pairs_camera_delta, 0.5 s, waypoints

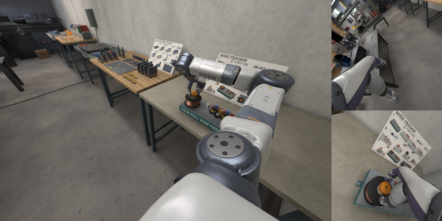R 168 -104 709, 2 77 63, 84 -36 41, 49, tips 14 15 124, 24 79 125, 6 79 126, -10 40 59, -21 39 54. L -591 19 -132, 0 77 64, 81 37 -45, 96, tips 15 12 123, 21 -106 124, 4 -106 125, -13 -107 122, -28 -104 102. Base. Head -55 40. Camera 504, 0 -77 -64

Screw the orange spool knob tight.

R: position x=-2 y=-10 z=-27 rotation rx=+6.9 ry=+0.6 rz=-10.0 grip=+1 thumb thumb_x=+1 thumb_y=+0 thumb_z=+0 index index_x=+0 index_y=+0 index_z=+0 middle middle_x=+0 middle_y=-1 middle_z=+0 ring ring_x=+0 ring_y=+0 ring_z=+4 little little_x=+1 little_y=+0 little_z=+4 | L: position x=+0 y=+0 z=+0 | base forward=+0 left=+0 turn_left=+0.0 | head pan=+0.1 tilt=-0.1
